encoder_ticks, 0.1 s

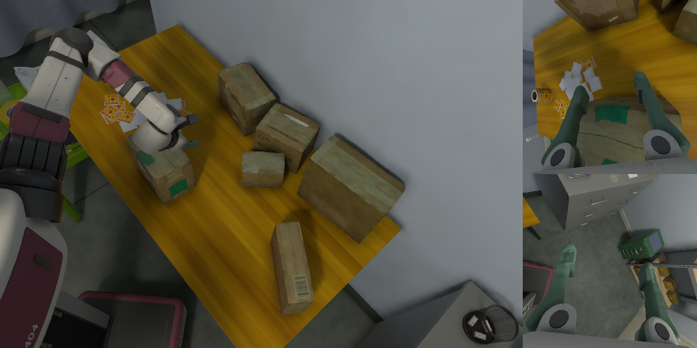R joints 45 135 130 -66 78 34, 298 -299 531, 63 -26 -73, 1 -94 35, 100. L joints -32 89 125 -147 80 89, 230 520 167, 16 63 -76, 76 -57 -31, 74. Torso joints 783. Camera 435 -90 1025, 3 50 -86, 100 6 7
2557,3584,3526,1295,2940,2430,100,1685,3061,3476,377,2957,3063,74,783

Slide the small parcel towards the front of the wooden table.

2556,3585,3525,1296,2939,2429,100,1696,3148,3448,454,2890,3030,96,783
